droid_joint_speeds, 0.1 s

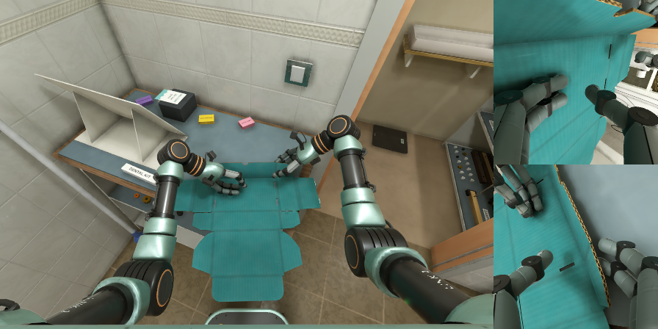R joints 31 4 71 49 -101 33, 569 -108 64, -2 70 -72, 90 -29 -31, 47, tips 0 -34 146, 12 33 147, -12 27 145. L joints 19 -6 83 43 -99 98, 511 25 42, -2 -74 -67, -3 -67 74, 19, tips 0 19 146, 12 -17 147, -12 -17 147. Torso joints 742. Base. Head 0 52. Camera 123 -1 657, 62 0 -79, 0 -100 0

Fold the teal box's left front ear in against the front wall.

[-0.25, 0.26, 0.36, 0.26, -0.10, -0.56, 0.62, 0.000, 0.000, 0.000, 0.000, 0.000, 0.000, 0.000, 0.012, 0.005, 0.00, 0.00, 0.00, 0.00, 0.00, 0.00, 0.67, 0.000, 0.000, 0.000, 0.000, 0.000, 0.000, 0.000, 0.000, 0.000, 0.000, 0.000, 0.000, 0.00, 0.00, 0.00]
